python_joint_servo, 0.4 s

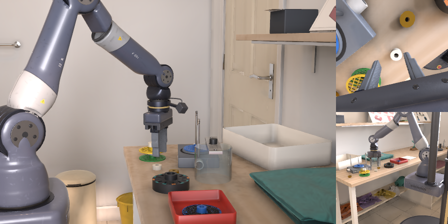R joints -25 33 92 0 55 59, 451 183 56, 1 0 -100, -56 -83 0, 48. Torso joints 419. Camera 162 -1097 391, 24 96 -16, 97 -24 0
arm.servo_j([-0.439, 0.570, 1.610, -0.007, 0.953, 1.033])
arm.gripper.move(0.048)
torso.move(0.419)

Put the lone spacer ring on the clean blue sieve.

arm.servo_j([-0.441, 0.574, 1.662, -0.008, 0.897, 1.053])
